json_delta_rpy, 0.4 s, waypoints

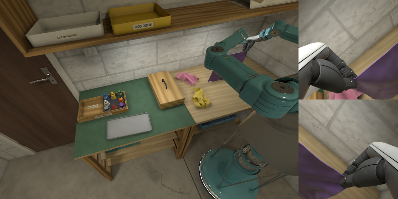R 592 -233 1055, 0 5 -100, 100 -1 0, 0, tips 13 42 126, 17 54 126, 2 47 125. L 593 -28 1055, 0 -5 -100, -100 0 0, 0, tips 12 -40 125, 21 -49 125, 4 -50 125. Base. Camera -122 687 1609, 65 -14 -75, -28 -96 -6

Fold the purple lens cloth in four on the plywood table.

{"right": {"position": {"x": 0.0, "y": 0.0, "z": 0.1}, "thumb": {"thumb_x": 4.8, "thumb_y": 30.1, "thumb_z": -12.6}, "index": {"index_x": 3.1, "index_y": -19.0, "index_z": -8.0}, "middle": {"middle_x": 2.5, "middle_y": -7.1, "middle_z": -4.5}}, "left": {"thumb": {"thumb_x": 5.4, "thumb_y": -26.7, "thumb_z": -11.7}, "index": {"index_x": -2.1, "index_y": 17.7, "index_z": -8.4}, "middle": {"middle_x": 0.5, "middle_y": 7.8, "middle_z": -4.0}}, "base": {"forward": 0.0, "left": 0.2, "turn_left": 0.0}}
